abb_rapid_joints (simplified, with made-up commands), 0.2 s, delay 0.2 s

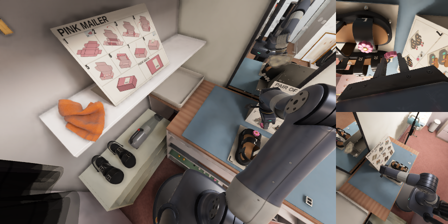R joints -2 46 73 -31 61 88, 601 -80 131, 8 -45 -89, 95 31 -7, 31. Torso joints 511. Base. Camera 2 196 707, 48 34 -81, 58 -82 0
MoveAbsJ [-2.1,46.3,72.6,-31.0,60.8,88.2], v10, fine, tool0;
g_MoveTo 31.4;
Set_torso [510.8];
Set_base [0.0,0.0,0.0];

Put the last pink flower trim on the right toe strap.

MoveAbsJ [3.4,49.2,70.7,-41.4,75.6,112.5], v300, fine, tool0;
g_MoveTo 0.0;
Set_base [0.0,0.1,0.0];
